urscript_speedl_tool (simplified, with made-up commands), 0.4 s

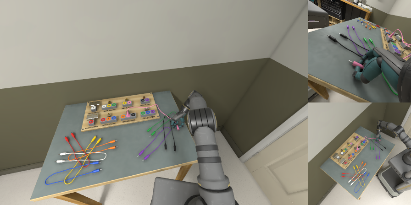R 141 657 427, 5 91 -42, -99 0 -12, 1, tips 15 28 89, 16 47 90, 5 36 60. Base. Camera 654, 0 71 70, 100 0 0

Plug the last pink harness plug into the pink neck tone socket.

speedl(in_tool([0.005, -0.001, -0.005, 0.00, 0.00, 0.00]), a=5)
rq_move(255)
set_thumb([0.000, 0.004, -0.001])
set_index([0.001, -0.003, 0.000])
set_middle([0.000, 0.000, -0.010])
set_base([0.000, 0.000, 0.000])
